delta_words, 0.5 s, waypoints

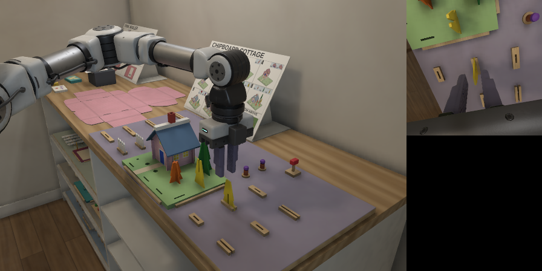R 47 372 636, -1 100 0, 81 0 58, 22. Base. Camera 481, 0 42 91, 100 1 0

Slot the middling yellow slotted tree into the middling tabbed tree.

R down 38 away 1 tipaway 0 B500500500
